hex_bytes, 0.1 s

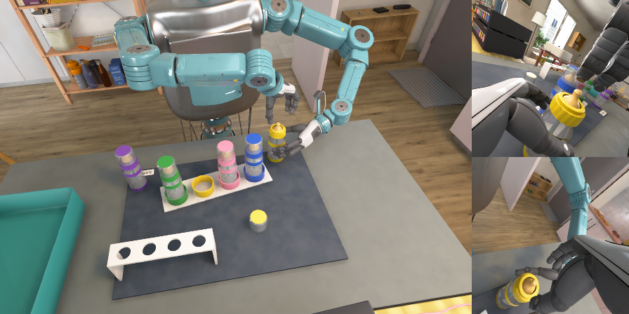R 106 539 689, 0 100 -1, 76 0 65, 63, tips 15 7 124, 21 86 125, 4 86 125. L 106 643 682, -91 36 18, 20 0 98, 77, tips 15 -1 125, 21 -93 126, 4 -93 126. Base. Camera 734, -3 72 69, 100 5 0

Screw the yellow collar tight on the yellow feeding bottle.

80080080080080080057A8008008008008008008008008007EA7FB87F7FD895802325800800800800800800800800800800800800
